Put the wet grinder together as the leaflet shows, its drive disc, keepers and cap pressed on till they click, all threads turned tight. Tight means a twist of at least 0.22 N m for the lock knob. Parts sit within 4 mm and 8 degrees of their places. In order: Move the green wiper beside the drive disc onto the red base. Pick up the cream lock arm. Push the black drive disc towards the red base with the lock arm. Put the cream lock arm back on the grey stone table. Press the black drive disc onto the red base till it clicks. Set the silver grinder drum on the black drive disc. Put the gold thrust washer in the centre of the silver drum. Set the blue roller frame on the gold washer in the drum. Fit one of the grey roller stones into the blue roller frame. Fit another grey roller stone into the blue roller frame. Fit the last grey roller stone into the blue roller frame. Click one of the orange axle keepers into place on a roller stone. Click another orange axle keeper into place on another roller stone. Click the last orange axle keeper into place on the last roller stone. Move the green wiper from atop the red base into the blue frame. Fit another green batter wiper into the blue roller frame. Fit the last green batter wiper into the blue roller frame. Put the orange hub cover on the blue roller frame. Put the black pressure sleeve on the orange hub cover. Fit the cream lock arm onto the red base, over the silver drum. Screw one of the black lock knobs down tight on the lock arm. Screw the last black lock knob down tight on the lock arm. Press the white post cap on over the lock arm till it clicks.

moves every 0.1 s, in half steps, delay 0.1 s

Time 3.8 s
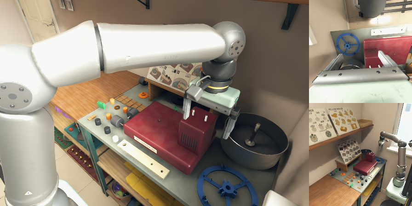C537 R537588340500600500423500563110e452531308

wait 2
R500502500e500492500
Re500484500
Re500478500
Re500472500
Re500468500
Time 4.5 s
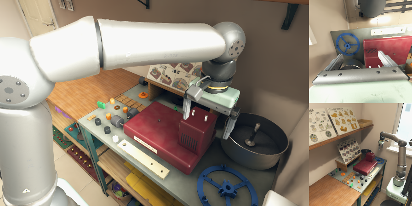C537 R537588340500600500423500563110e452529308

Re502464500
Re502462500
Re504460502
Re504462502
Re504464502
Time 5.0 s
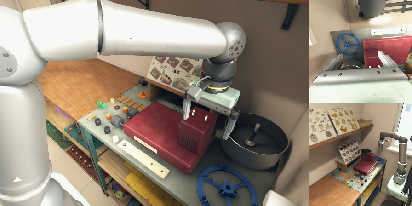C537 R537588340500600500423500563110e453519308

Re504466502
Re504470502
R500498500e504476502
Re504482500
hold
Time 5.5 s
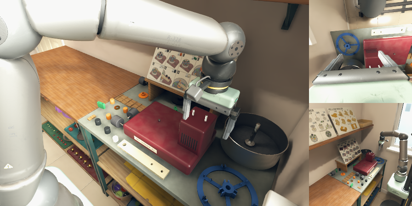C537 R537588340500600500423500563110e454510309

hold
hold
hold
R497496516
R497494536502500500493
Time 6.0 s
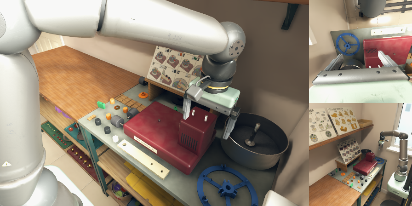C537 R537588340500600500423500563110e454509309

R493492565502500498500
R491490589504500498493
R489490609504498498500
R490492619504498496493
R488504623506498496500
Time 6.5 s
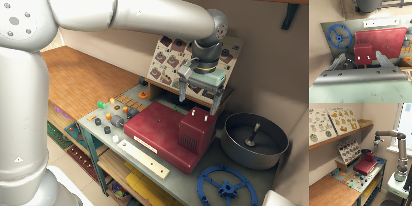C537 R535585363502600502422500563089e457510314

R488520623506500496493
R490538619506500496500
R489552613506498496492
R491564605506498496500
R490576599506498496494
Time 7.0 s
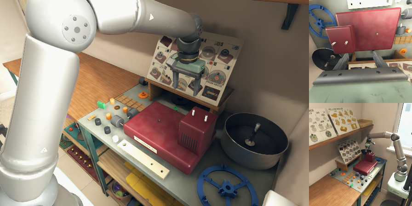C537 R531594396506600507421500562074e466516327

R491584591506498496500
R491588587506500496493
R493590585506500496500
R493590583506498496495
R494582575506498498500
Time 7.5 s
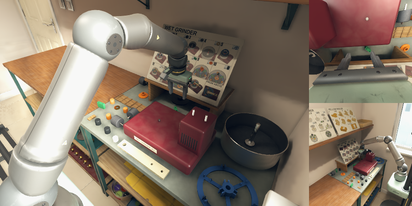C537 R529618421509599511421500561056e474527344

R495570565506498498500
R498550546
R500532526502500498500
R501514512
R500504504502500498497
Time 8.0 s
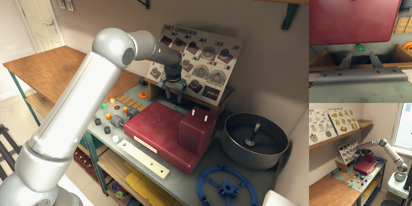C537 R527633435511598514420500560056e478539356

R500500500500500500497
R500500498500500500500
hold
hold
hold
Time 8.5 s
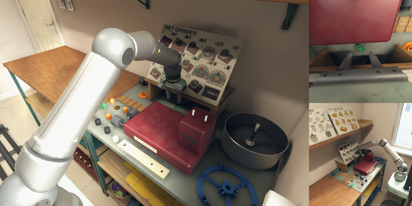C537 R527633435511598514420500561053e477539356

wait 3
R506508505
R511520511
R509532511
R505534508504500498500
R502536504509500493500
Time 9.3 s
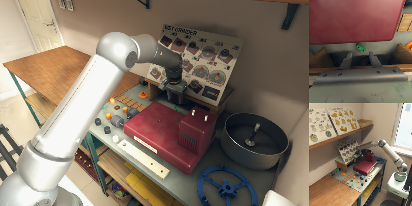C537 R529637437511598514420500561053e479542358

R502536502515500489500
R502534502521500484500
R502532502523500482500
R502532504521500484500
R505534508517500487500
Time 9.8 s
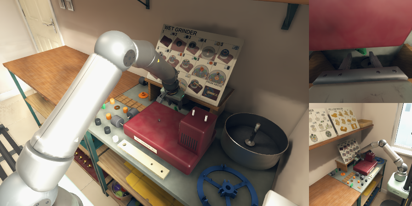C537 R530647437522593529420500561053e478540358

R509534511513500489500
R509532513511500491500
R509526509504500498500
R506520505498500502500
R502512504
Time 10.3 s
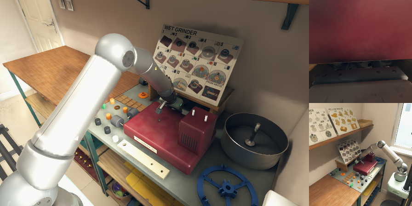C537 R532656440530587539420500560053e477544361

hold
R500498500
R502498500500500500488
R500500500
hold
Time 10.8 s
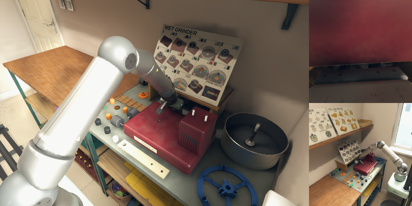C537 R532657441529588538420500560048e478545362

hold
R500500500500500500490
hold
R500500500500500500490
hold
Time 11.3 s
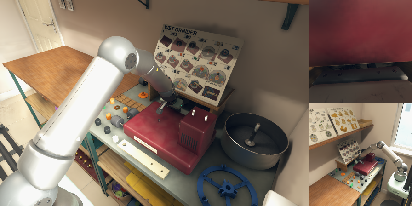C537 R532657441529588538420500560031e478545362

R500500500500500500491
hold
R500500500500500500493
R500498500500500500493
R500498500500500500493
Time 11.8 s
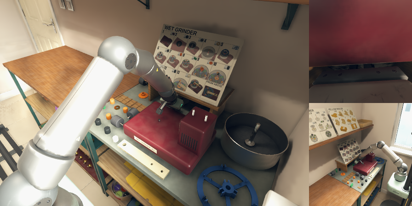C537 R532657441529588538420500560014e478545362

R500500500
hold
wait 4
R498488496
R493474493
R489462487
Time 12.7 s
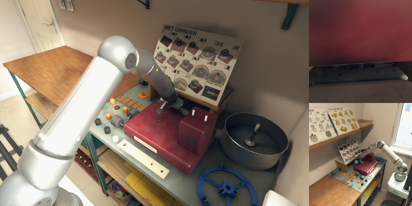C537 R532656440529588538420500560013e478544362

R489458485
R489454487
R489454489
R491456489
R491460489
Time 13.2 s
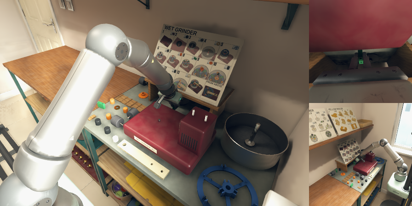C537 R529644437529588538420500560013e474536356

R491464489
R487470485
R484474481
R484472479
R484464475
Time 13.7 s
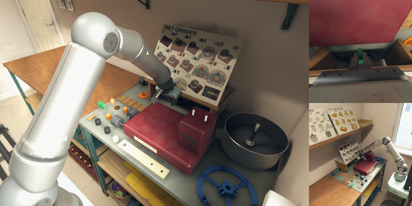C537 R526635433529588538420500561013e470529350

R485452469498502500500
R503436458498508500500
R520424448500514500500
R527416444500518502500
R529412441500520502500
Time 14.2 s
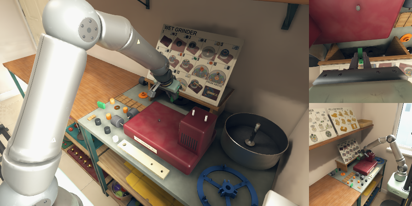C537 R525620423531588536424500565013e463519339

R535416433500520500500
R538424427500522500500
R541444416498522500500
R545466408498520500500
R547492408500518500500
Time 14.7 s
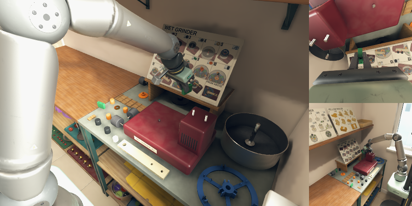C537 R535598403537588529438500579013e455512325

R543516416500516500500
R531534439500512500500
R517538464
R507534483
R502528496
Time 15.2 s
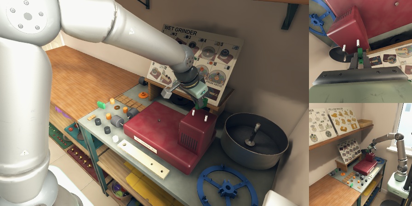C537 R544603384540588525449499586013e456511320

R500514500
R500504500
hold
hold
R500500502500500500511
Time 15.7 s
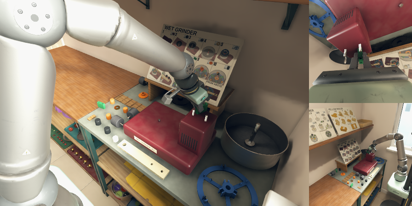C537 R545607383541588525449500586013e457511321

hold
R500500500
hold
R500498500
R500484500
R498468498
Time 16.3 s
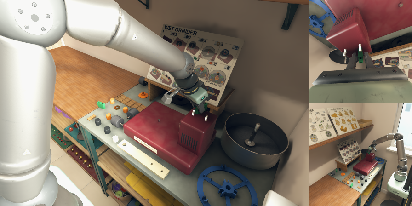C537 R545606383541588525449500586024e457511321

R490456495498494498500
R479454488498484498504
R458458471496466500500
R434466457496450500504
R424478450496442500500
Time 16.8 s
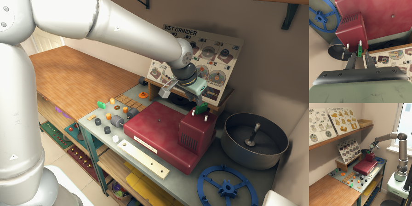C537 R537595378536588530433502574033e450508314

R422492450494438500503
R434516457494440500500
R447538464494442502504
R455554468494440502500
R460566471494436500504
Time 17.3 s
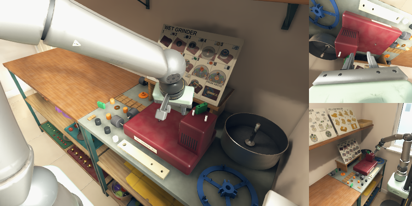C537 R519598367515590541404504526040e438506305

R462578471494436500500
R464588473494436500504
R468590475494436498500
R470590474494436498503
R474584478494440500500
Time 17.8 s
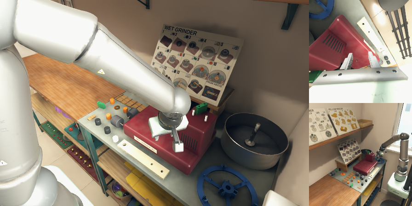C537 R509621359491592537406505466051e449508309

R478578480494444500500e572520518
R483578483494452498500e572524516
R485578485496460498504e566528519
R489562491498470500500
R496540496498480500500
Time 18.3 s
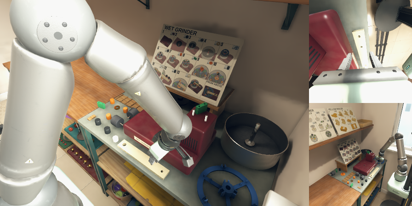C537 R504643354476594525432502427055e469514314

R500518498498490498500
hold
hold
R500500500
hold
hold
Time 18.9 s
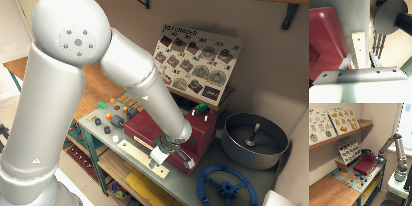C537 R504647354475594523437502423055e473517316

R500510500
R502522500
R502532500
R502538500
R500542500
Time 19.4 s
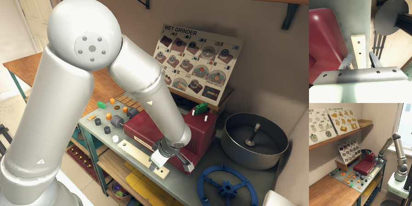C537 R504652354475594523437502423055e477519317

R500540500
R500532498
R500522498
R500512500
hold
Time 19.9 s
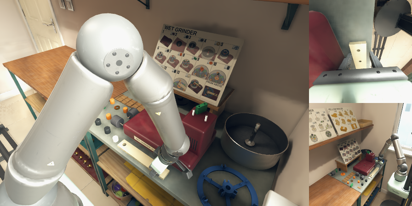C537 R504661354475594523437502423055e485524318

hold
R500498500500500500460
R500500500500500500460
R500500500500500500460
R500500500500500500490
R500500500500500500490
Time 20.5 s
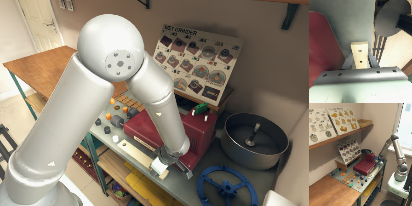C537 R504661354475594523437502423044e485524318

R500500500500500500490
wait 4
R500482500
R500462500
R500444500
R500430500
R500408500
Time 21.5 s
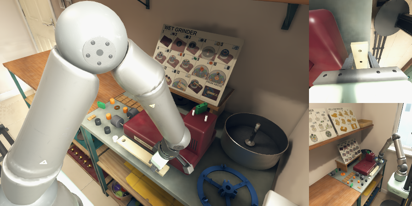C537 R504651354475594523437502423044e479520317

R498390502500502502500
R489390515498508502500
R477402534496518500500
R459422562490534501500
R445440583486548501500
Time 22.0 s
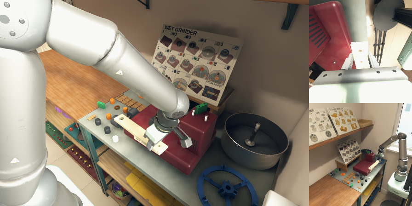C537 R500624359478595523428500430044e457509312

R437450593484554501500
R434452596486554499500
R432458598486554499500
R432464600486556501500
R432472602486556501500
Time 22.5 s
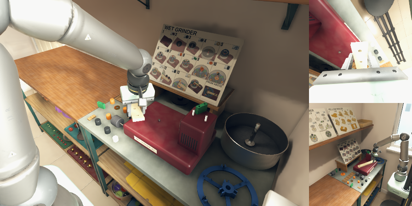C537 R482611385490598516403494475044e442506313

R430480602486556501500
R428488600484558501500
R428496602484560499500
R426502602486558499500
R428506600488556499500
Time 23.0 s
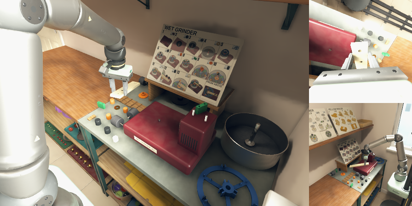C537 R463607413496600503405496531044e445510329

R433510592488552499500
R442510579490544501500
R458506556494532500500
R475504534496520500500
R487500517
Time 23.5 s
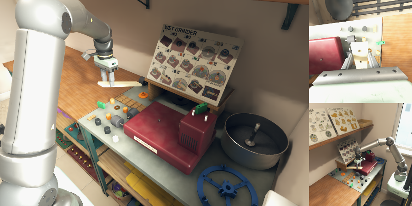C537 R447609434496600494425501566043e445520351

R497500506500502500500
hold
hold
hold
R511504511
R524512526502500498500
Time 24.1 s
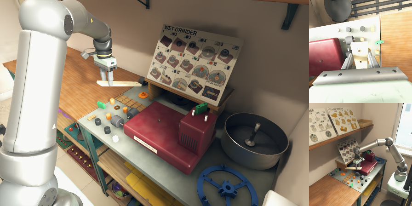C537 R446609436496600493427502568043e444522354

R540522543
R549528556
R558534566502498500500
R562536569
R559536563
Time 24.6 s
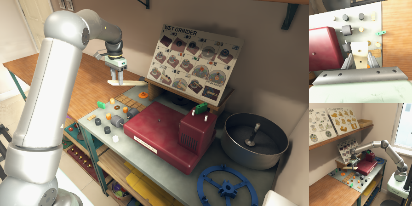C537 R457616448496600494426501567043e450533365

R557536560
R555534556
R553532554
R546530546
R535528535
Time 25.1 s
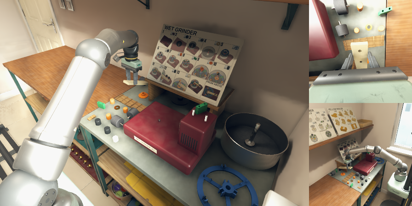C537 R473625465496600494426501567043e457554380

R520522520
R505518508
R492508501500504500500
R482498499498508500500
R470494502498512502500
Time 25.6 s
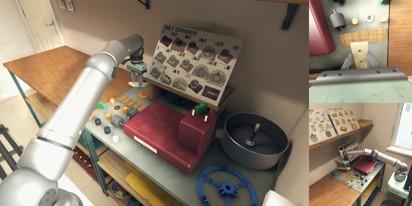C537 R477631470496600494427501568043e458565385

R462494507498518502500
R458496507498522502500
R457498510500522502500
R460498503500518502500
R464500499500512500500
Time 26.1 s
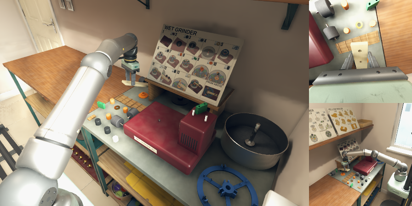C537 R467630471493600493440501580043e454565387

R469500494500508502500
R481500494500506502500
R492500497
hold
hold
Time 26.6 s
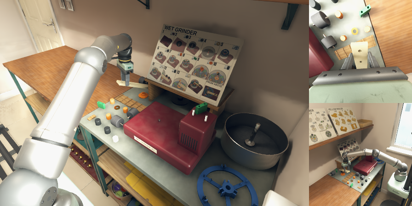C537 R461630470493600494446501584043e451560385

hold
R487490491
R474480482498500500500
R462468477
R456464474
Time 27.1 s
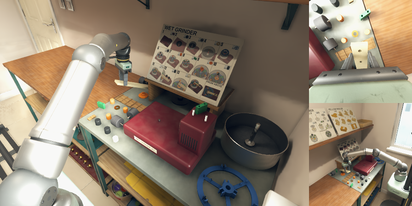C537 R458628468492599493446501584043e450557384

R451460470
R451460470
R454462472
R454462472
R456462472
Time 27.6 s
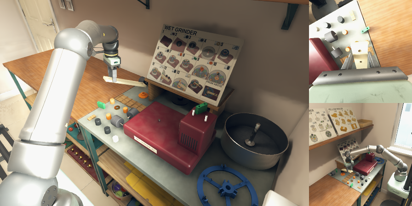C537 R445618461492599493446501584043e444543376

R461466469
R485474459502496498500
R514482447502492498500
R542484426502488498500
R559486411502486498500
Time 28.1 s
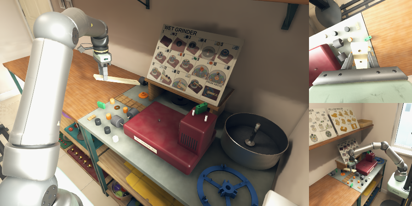C537 R439610450493600494444501583043e441531365

R570486398502484496500
R574490398502482496500
R582500403504482496500
R591510410503482494500
R600522424502482494500
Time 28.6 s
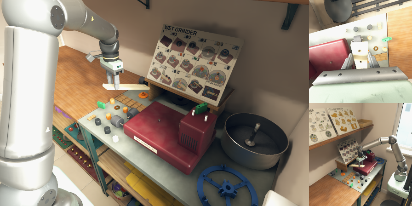C537 R458608423496600496431500572043e445516343

R605532437502484496500
R602540451502486496500
R595540464502486496500
R582538497502490496500
R569532530502496498500
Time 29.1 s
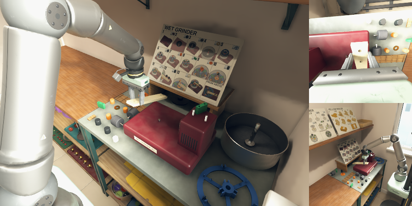C537 R486617407500600498420501561043e452514336

R557530554
R553530564
R550530568
R550530568
R550528566
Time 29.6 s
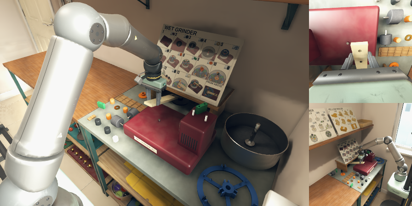C537 R502626421501600498419502559043e464526351

R550528566
R545526561
R538524551
R523522530
R507518511
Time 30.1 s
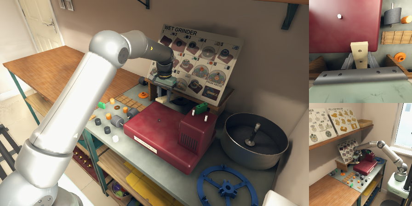C537 R515634437501600498419502559043e473543364

R500502502496500502500
R500486502489500507500
R502476502483500513500
R500468500479500518500
R493466493477500518500
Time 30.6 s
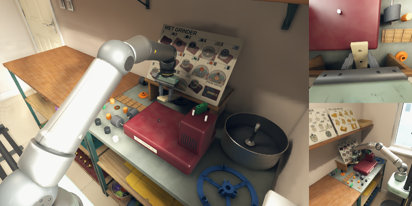C537 R516633439496600491419502559044e476551369

R487466483475500518500
R480466476477498518500
R477472470479498516500
R475478468483500511500
R475484470489500509500
